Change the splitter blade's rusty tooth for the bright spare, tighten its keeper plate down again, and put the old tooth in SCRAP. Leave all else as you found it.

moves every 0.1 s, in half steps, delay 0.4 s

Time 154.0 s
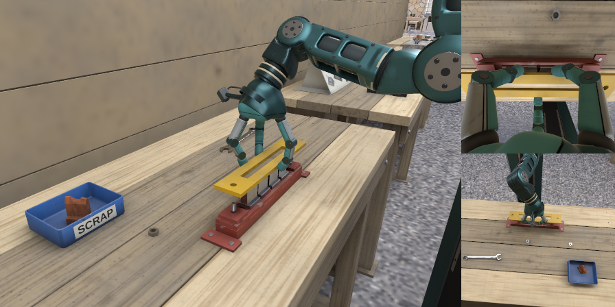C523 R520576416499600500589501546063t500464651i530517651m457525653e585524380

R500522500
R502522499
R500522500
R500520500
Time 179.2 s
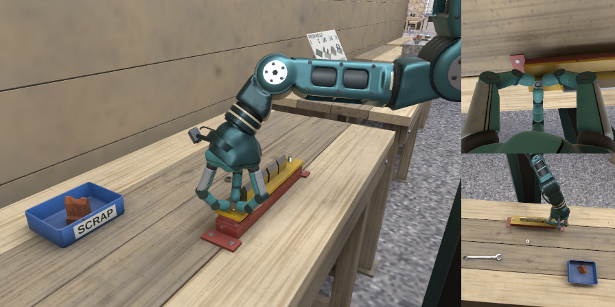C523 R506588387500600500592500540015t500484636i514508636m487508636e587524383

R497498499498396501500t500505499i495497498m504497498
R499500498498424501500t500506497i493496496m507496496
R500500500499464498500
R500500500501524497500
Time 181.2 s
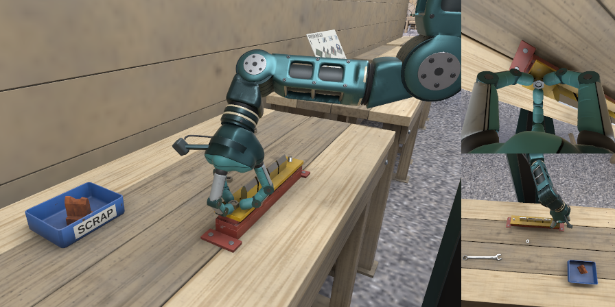C523 R506589387500600501545499589019t500483636i516509636m485509636e579524385

R500498500500570500500m504497498
R500500500501600502500t500503499m504498498
R500500500501608502500t500502499i498499499m503498498
R500500500500608500500t500501499m502499499
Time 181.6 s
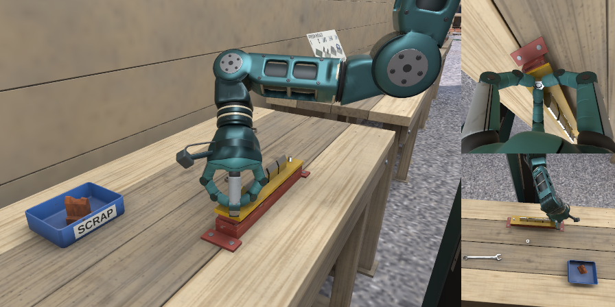C523 R506589387500600500501500600013t500486635i513508635m487507635e570523387

R500500500500606500500t500501499i499499500m501499499
R500500500501580502500t500501500i499500500m501500500
R500500500501540502500t500501500m501500500
R502500499500484500500t500499500i501500500m499500500
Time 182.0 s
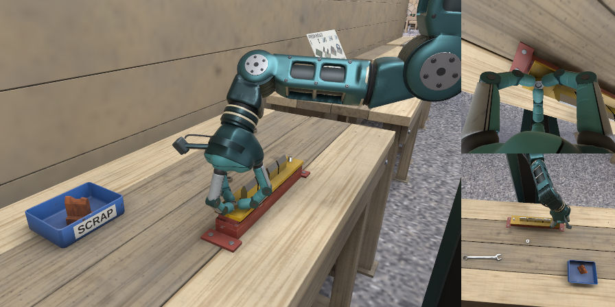C523 R506589387501600500566499575013t500486636i514508635m487507635e580524384

R502500499500434500500t500498499i501501499m499501499
R500502500500404500500t500497499i502501499m498501499
R498500501500394500500t500499500i501501501m499501501
R498498501498392501500t500502500i498499500m502499500
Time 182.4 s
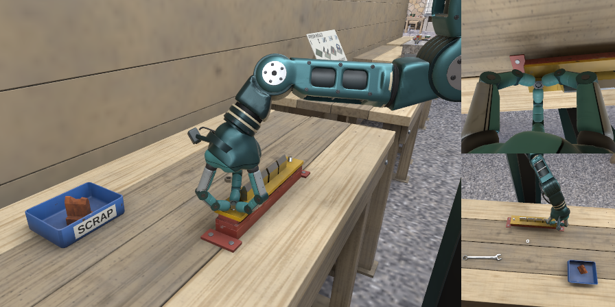C523 R506589387501600500592499539015t500485636i514508636m487508636e587524383

R498498501497392499500t500505498i495497498m505497498
R500500500499418498500t500506497i493496496m507496496
R500500500499456498500
R500500500500484500500t500504498i495497497
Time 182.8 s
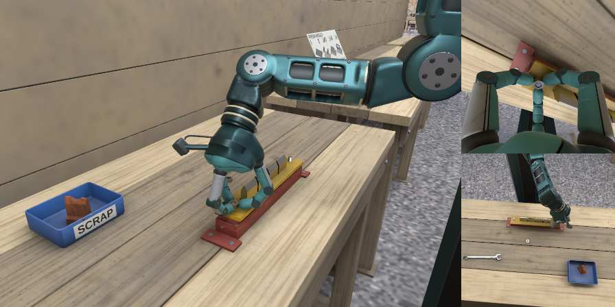C523 R506589387500600501546499589019t500482636i516509636m485509636e579524385

hold
hold
R500500500502544499500t500502499i497498498m504498498
R500500500502588499500i498499499m502499499
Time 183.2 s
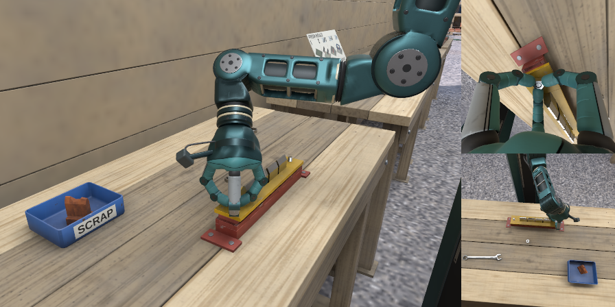C523 R506589387500600500499500600013t500486635i513508635m487507635e569523387

R500500500500606500500t500501499
R500500500500608500500
R502500499501608502500
R500500500501600502500t500501500
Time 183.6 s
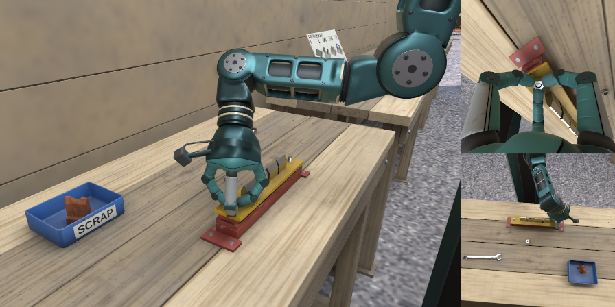C523 R506589387501600501519499598013t500485635i513508635m487507635e571524387

R500500500499568503500i499500500m501500500
R500500500499524503500t500499500i501500500m499500500
R502500499500468500500i501501500m499501500
R502502499502422499500t500498500i502501500m498501500
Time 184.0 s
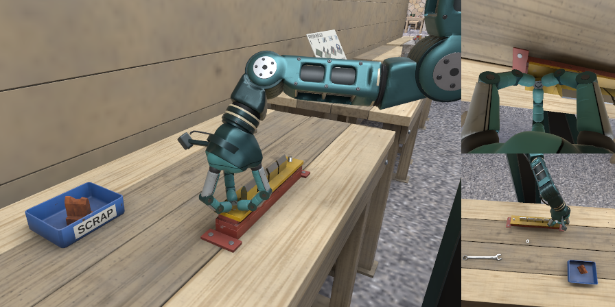C523 R506589387501600500583499556014t500485635i513508635m487507635e583524384

R500502500500400500500t500497500i502501500m497502500
R498500501500394500500t500500501i499499501m501500501
R498498501500392500500t500502499i498499499m502499499
R497498499499396498500t500505498i495497497m506497497
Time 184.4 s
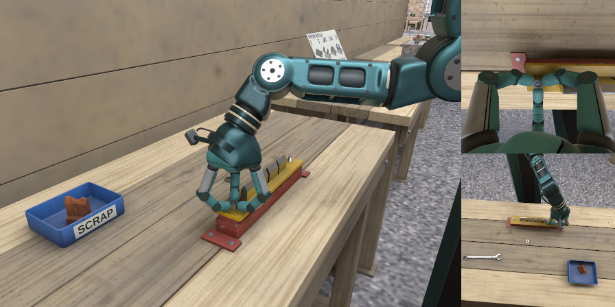C523 R507589387501600500584499554016t500483636i515508636m486508636e586524383

R499500498497428499500t500506497i493496496m507496496
hold
R500500500500528500500t500502499i496498498m505497497
R500500500502578499500i497498498m503498498
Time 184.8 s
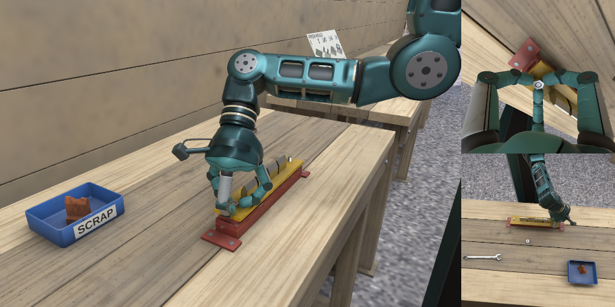C523 R506589387500600501523499597017t500483636i515509636m486508636e575524386

R500500500502604499500t500501500i498499499
R500500500500608500500t500501499
R500500500500608500500i497499498
R500500500501604502500
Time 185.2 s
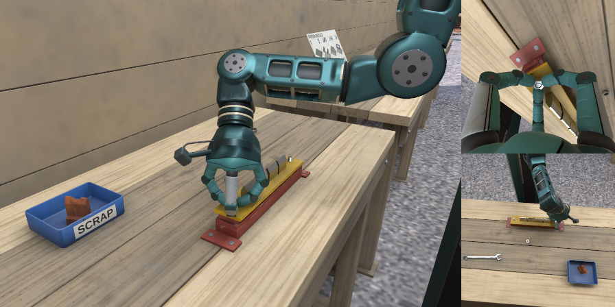C523 R506589387500600500517500599013t500486635i513508635m487507635e571524387

R500500500501570502500t500501500i499499500m501499500
R500498500499530503500t500500501i501500500m499500500
R502500499500474500500t500499500i501501500m499501500
R502502499500426500500t500498500i502501500m498501500
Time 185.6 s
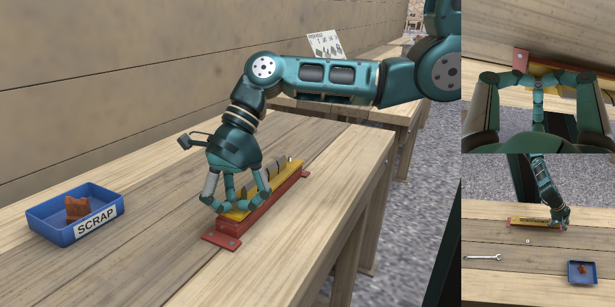C523 R506589387502600500582499557014t500485635i513508635m487507635e583524384

R500502500500400500500t500497500i502501500m498501500
R498500501500394500500t500500501i501501501m501500501
R498498501500392500500t500502499i498499499m502499499
R498498501497394499500t500505498i495497498m505497498
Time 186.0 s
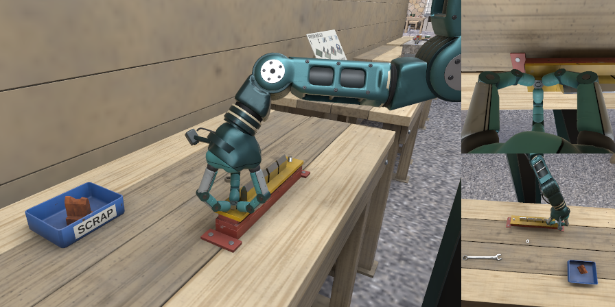C523 R507589387501600500585499552016t500484636i515508636m486508636e586524383

R499498498497424499500t500506497i493496496m506496496
R499500498499464498500
R500500500502522499500i495497497m506497496
R500500500502574499500m505497497
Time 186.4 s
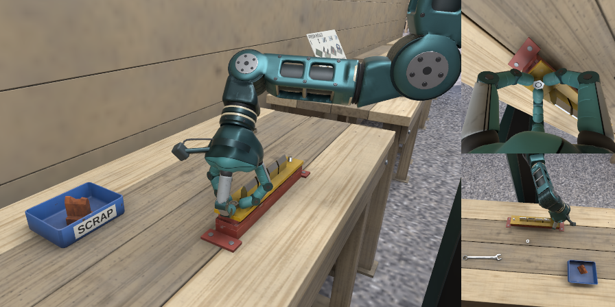C523 R506589387500600501525499597017t500484636i515509636m486508636e576524386

R500500500500602500500i496498498
R500500500500608500500t500502499m504498498
R500500500501608502500i497499499m503498498
R500500500501606502500t500501499i498499499m502499499
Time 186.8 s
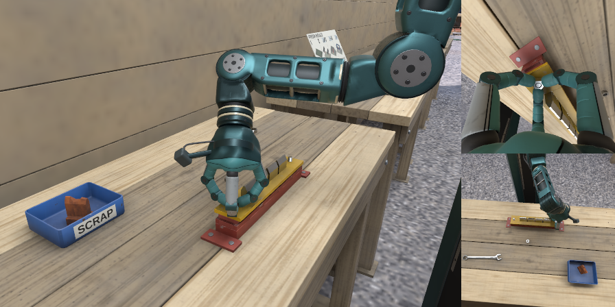C523 R506589387501600501515499599013t500486635i513508635m487507635e571524387

R500500500501576502500t500501500i499499500m501499500
R500500500501534502500t500500499i500500499m500500499
R502500499500480500500t500499500i501501500m499500500
R502502499500430500500t500498500i502501500m499501500
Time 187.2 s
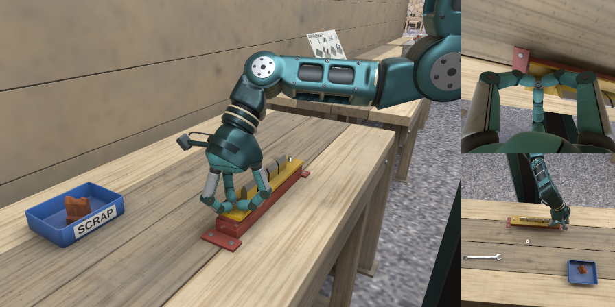C523 R506589387501600500581499559013t500486636i513508635m487507635e583524384

R500502500500402500500t500498500i502501500m498501500
R498500501500394500500t500500501i501501501m500500501
R498498501499392498500t500502499i498499499m502499499
R498498501497394499500t500504498i495497497m505497497
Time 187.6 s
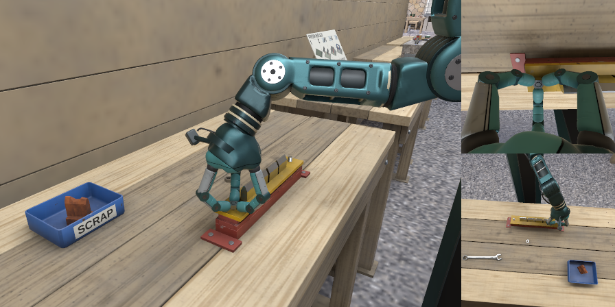C523 R507589387501600500586499551016t500484636i515508635m487508636e586524383

R498498501497420499500t500505497i493496496m507496496
R500500500499460498500
R500500500500518500500t500504498
R500500500502570499500
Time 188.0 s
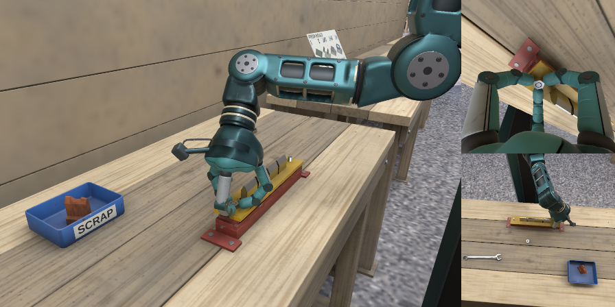C523 R506589387500600501526499596017t500484636i515509636m486508636e576524386

R500500500502600499500
R500500500501608502500i496498498m504497497
R500500500501608502500t500503499
R500500500501606502500t500502499i497498499m503498498
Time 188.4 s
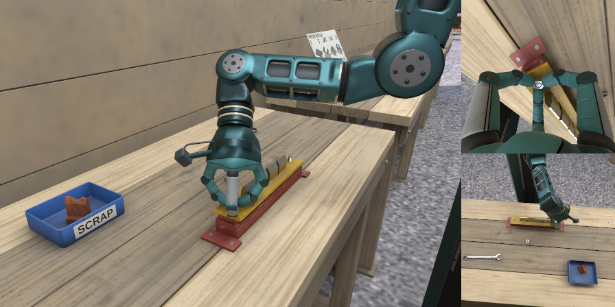C523 R506589387500600500514500599013t500485635i513508634m488507635e571524387

R500500500501578502500t500501499i499499499m502499499
R500500500499540503500t500500499i500500499m501500500
R500500500500486500500t500499500i501501500m499500500
R500500500500434500500t500498500i501501500m498501500
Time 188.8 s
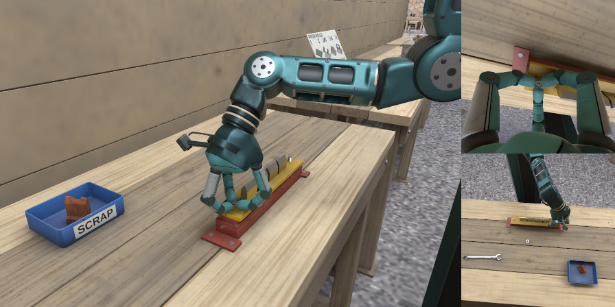C523 R506589387501600500580499560013t500485635i513508635m488507635e583524384

R500500500500404500500t500498500i502501500m498501500
R500500500500394500500t500499501i502501502m499501501
R498500501499392498500t500502500i499499500m502499500
R498500501499392498500t500504498i495497498m505497497
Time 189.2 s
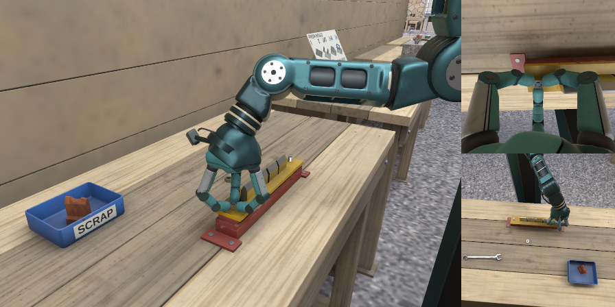C523 R506589387501600501587499549015t500484636i514508635m487508636e587524383

R498498501497416499500t500506497i493496496m507496496
R499500498497454499500
R499500498500484500500i495497497
hold
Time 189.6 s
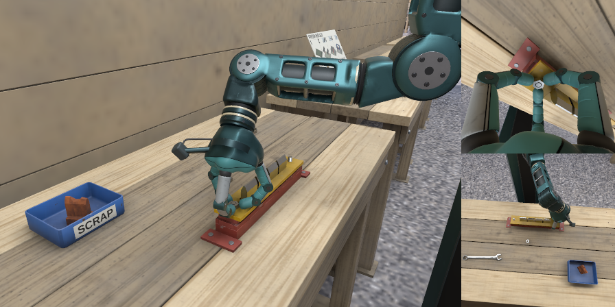C523 R506589387500600501528499596017t500483636i515509636m486508636e576524385

hold
R500500500502544499500t500502499i496498498m504498498
R500500500502588499500t500501500i498499499m502499499
R500500500500606500500i499500500
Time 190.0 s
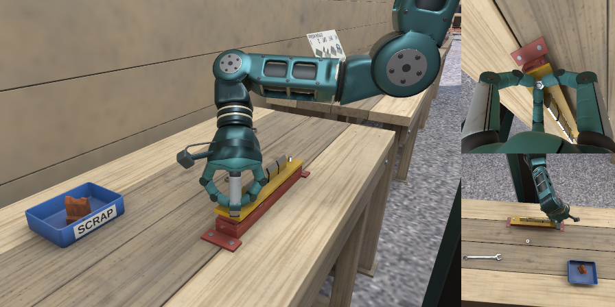C523 R506589387500600500498500600013t500486635i513508635m488507635e569523387

R500500500500608500500
R500500500501608502500i498499499
R500500500501600502500t500501499
R500500500499568503500t500501500i499500500m501500500
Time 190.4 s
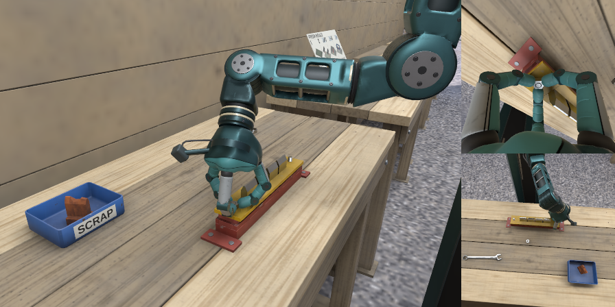C523 R506589387501600501538499593013t500485636i514508635m487507636e574524386

R500500500499526503500t500499500i501500500m499500500
R500500500500468500500i501501500m499501500
R500502500502422499500t500498500i502501500m498501500
R500502500500400500500t500497500i502501500m497501500
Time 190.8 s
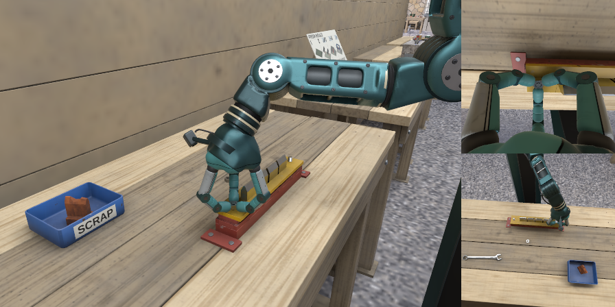C523 R506589387501600500590499543014t500485636i514508636m487507636e586524383

R500500500499394498500t500500501i499499500m501500500
R498498501499392498500t500502499m502499499
R498498501498396501500t500505498i495497498m505497498
R499500498497428499500t500506497i493496496m507496496
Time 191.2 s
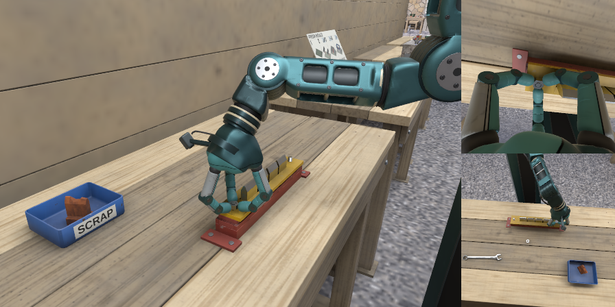C523 R506589387500600501573499568018t500483636i515509636m486508636e584524383

R499500498499470498500
R500500500500528500500
R500500500502578499500i496498497m505497497
R500498500502602499500t500502499i497498498m504498498
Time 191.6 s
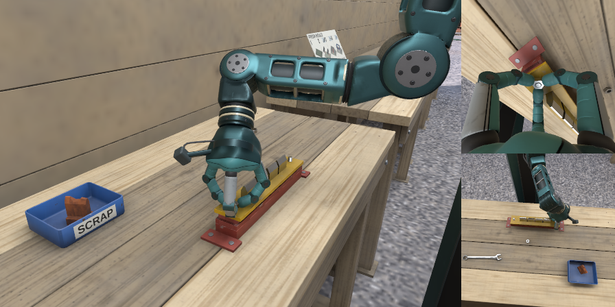C523 R506589387500600500507500600014t500485636i514508636m487508635e572524387

R500500500500608500500i498499499m503498499
R500500500501608502500t500501499m502499499
R500500500501604502500i499499499
R500500500501572502500t500501500i499500500m501500500
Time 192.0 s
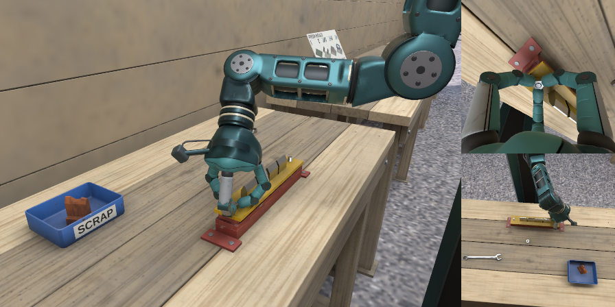C523 R506589387501600501536499593013t500486636i513508635m487507635e574524386

Rt500500501i501500500m500500499
R500500500500474500500t500499500m499501500
R502500499500426500500t500498499i502501499m498501499
R500500500500400500500t500497499m498501500
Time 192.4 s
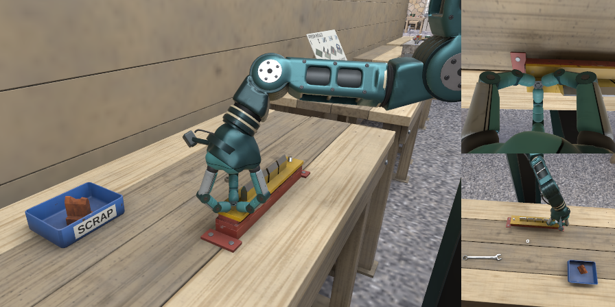C523 R506589387501600500590499544014t500485636i514508636m487507636e585524383

R500500500498394501500t500501500i501500501m501500501
R498500501497392499500t500503500i498499500m502499500
R498500501499394498500t500505499i495497498m505497498
R497498499500424500500t500505497i493496496m506496496
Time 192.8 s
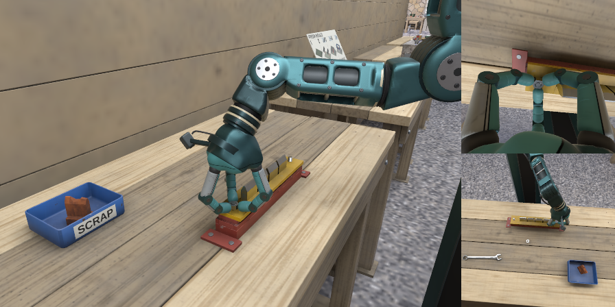C523 R507589387501600501574499567018t500483636i515509635m486508635e584524383

R499500498500464500500
R500500500499522498500t500504498
R500498500500574500500t500503499i496498499m504497498
R500498500500602500500i497498499m504498498
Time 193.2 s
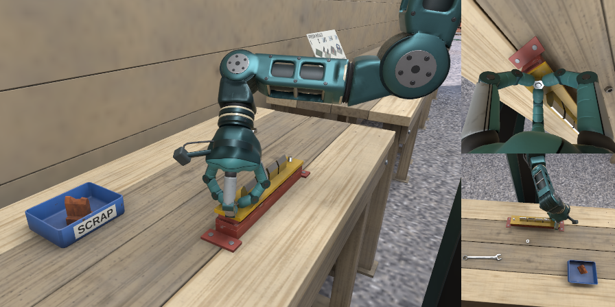C523 R506589387500600501508499600014t500485636i514508635m487508636e572524387

R500500500500608500500t500502499i498499499m503498499
R500500500500608500500t500501499m502499499
R502500499501606502500i499500499m501499499
R502500499501576502500t500501500i499500500
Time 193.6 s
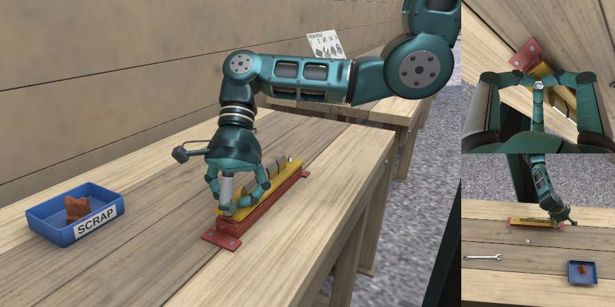C523 R506589387501600500533499594013t500486636i513508635m487507636e573524386

R500500500501536502500t500501500i500500501m500500499
R500500500500480500500t500499500i501500500m499501500
R502500499500430500500t500498500i501501500m498501500
R500502500500402500500t500497499i502501499m498501500
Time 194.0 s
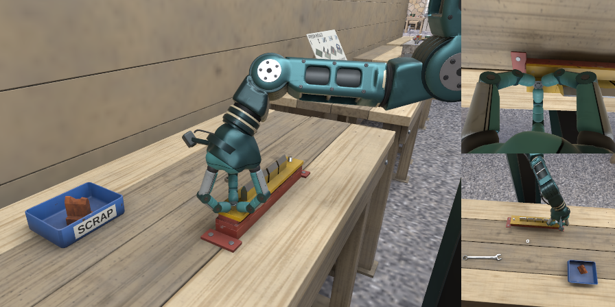C523 R506589387501600500589499545014t500485636i514508636m487508636e585524383

R498500501500392500500t500501499i501500500m500500501
R498500501500390500500t500503499i498499499m502499499
R498498501497394499500t500505498i495497497m505497497
R500498500497422499500t500506497i492496496m507496495
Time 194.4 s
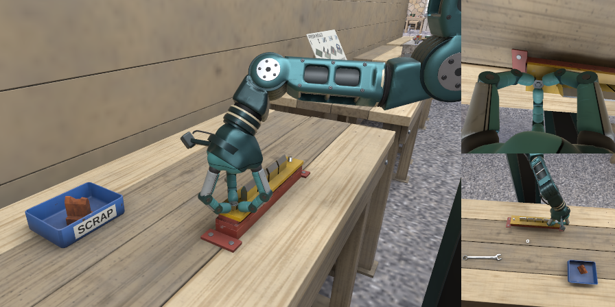C523 R507589387500600501576499565017t500483637i515509636m485508636e585524383

R500500500499460498500
R500500500502516499500m505497498
R500500500502570499500t500503498i496498498
R500500500500600500500m504498498
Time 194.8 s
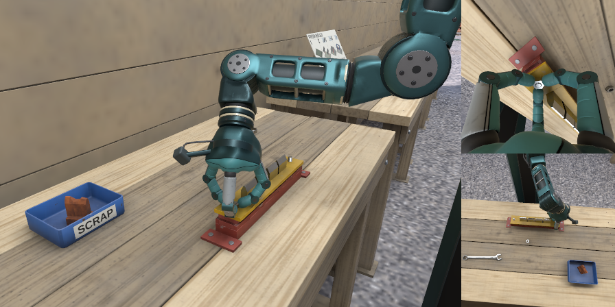C523 R506589387500600500509500600014t500485636i514508635m487508635e572524386

R502500499500608500500t500502499i498499499m503498498
R502500499501608502500m502499499
R500500500501608502500t500501499i499499499m501499499
R500500500501578502500t500501500i499499500m501500500
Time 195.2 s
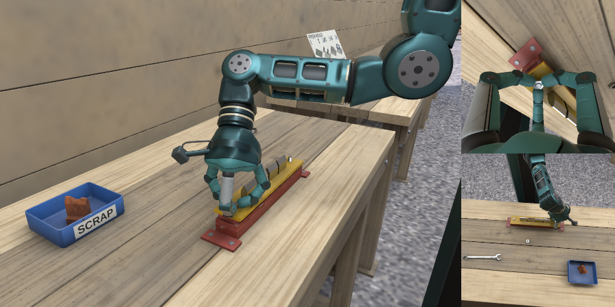C523 R506589387501600501532499595013t500486635i513507635m487507636e573524386

R500500500501540502500t500500499i499500500m501500500
R502500499501484502500t500499500i501500500m499500500
R502502499500434500500t500498500i501501500m499501500
R500502500500404500500t500498500i502501500m498501500
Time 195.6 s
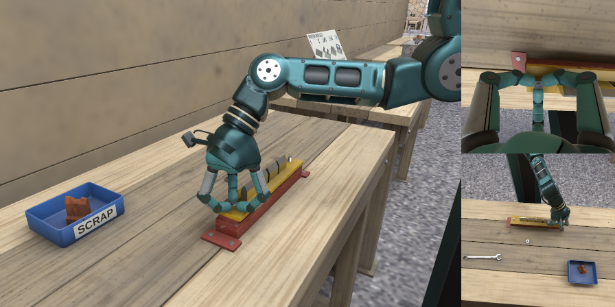C523 R506589387501600500589499546014t500485636i514508635m487508636e585524383

R498500501500394500500t500499500
R498498501499392498500t500502499i498499499m502499499
R498498501499392498500t500504498i495497497m505497497
R500500500497418499500t500506497i492496496m508496496
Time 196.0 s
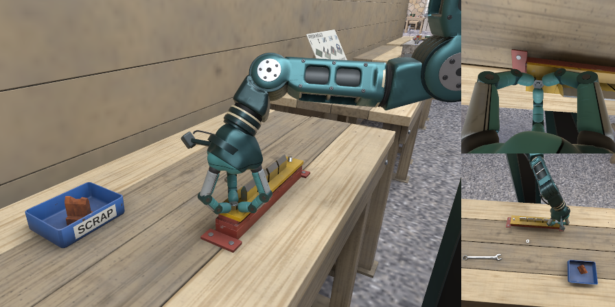C523 R507589387501600501577499564017t500483636i515509636m486508636e585524383

R500500500497456499500
R500500500500484500500
hold
Rm505497497
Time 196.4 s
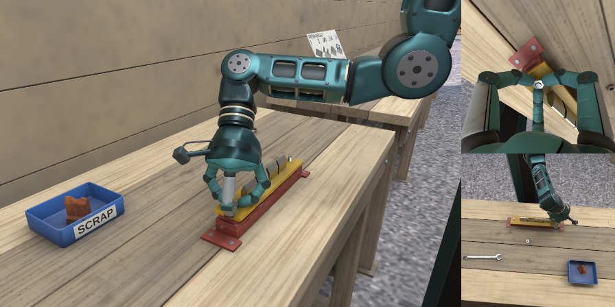C523 R506589387500600501510499599014t500485635i514508635m487508635e573524386

Rt500503499i496498498
Rt500502499m504498498
Ri497498498
Ri497499499m503498498
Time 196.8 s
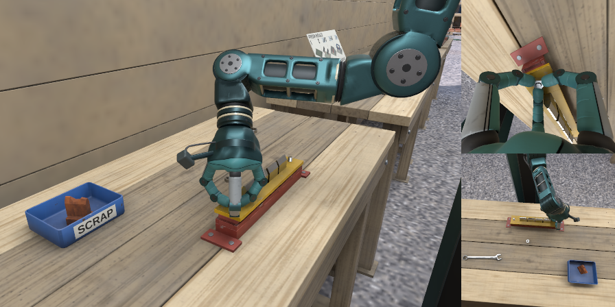C523 R506589387500600500498500600013t500485635i513508635m488507635e569523387

R500502500t500501499i498499499m502499498
hold
Rm502499499
Rm503498499
Rt500503499i496498498m504498498
R500502500500510500500m505497497
R500502500500548500500
R500502500500586500500m504498498
R500502500500604500500t500502499
R500502500500608500500i497498499
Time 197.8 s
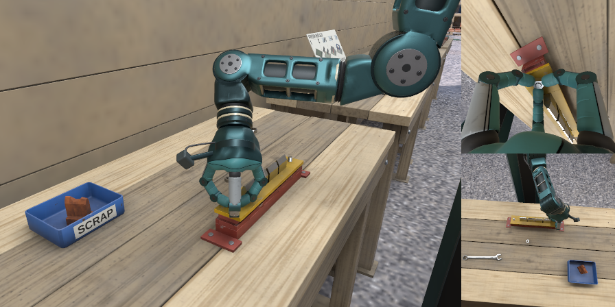C523 R506589387500600500498500600013t500485635i513508635m487507635e569523387

R500502500500610500500
R500500500501600502500t500501499i498499499m502499499
R500500500501566502500t500501500i499500500m501500500
R500500500501520502500t500499500i501500500m499500500
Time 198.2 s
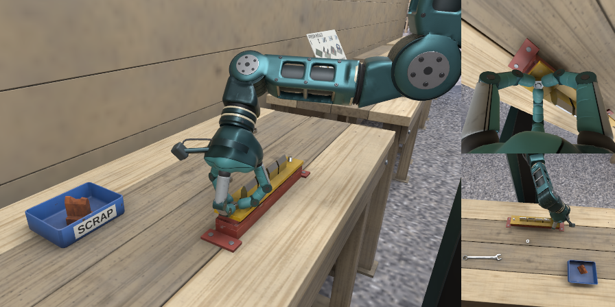C523 R506589387501600500548499588013t500485635i513508635m487507635e577524385

R500502500500464500500t500499500i501501500m499501500
R500502500500420500500t500498500i502501500m498501500
R500500500500398500500t500498500i502501500m498501500
R500500500500394500500t500500501i499499501m501500501
